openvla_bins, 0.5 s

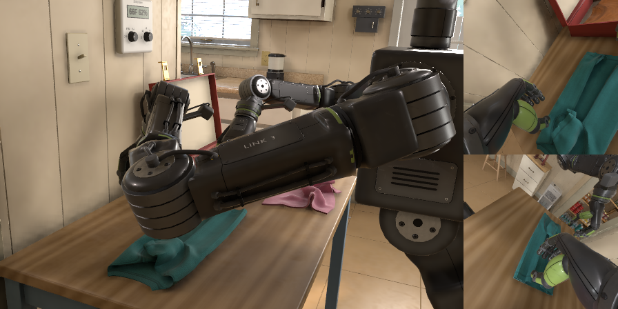R 21 48 1083, -4 96 28, -41 24 -88, 36, tips 15 22 124, 21 73 125, 4 72 125, -13 73 122, -28 75 110. L -170 79 930, 1 98 20, 66 14 -74, 35, tips 14 -22 124, 21 -72 126, 4 -72 125, -12 -73 121, -27 -75 109. Base. Camera 461, 4 -96 -27

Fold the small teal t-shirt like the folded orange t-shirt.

128 136 130 127 125 127 95 128 128 128 128 128 128 128 128 128 128 128 128 128 128 128 131 124 156 132 165 140 93 128 128 128 128 128 128 128 128 128 128 128 128 128 128 128 128 128 128
